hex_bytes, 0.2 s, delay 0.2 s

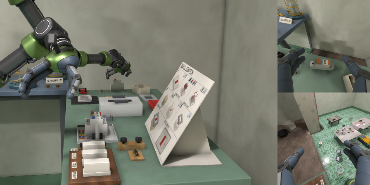R -217 198 866, -17 56 -81, -98 0 20, 104, tips 0 -61 145, 12 60 146, -12 60 146. L -117 374 2096, -27 55 79, 95 0 32, 97, tips 0 58 146, 12 -57 147, -12 -56 147. Base. Camera 468, 0 22 98, 100 -2 0

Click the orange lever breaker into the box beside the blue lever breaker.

8008008008008008002C280080080080080080080080080076B80685B8008008003A6800800800800800800800800800800800800
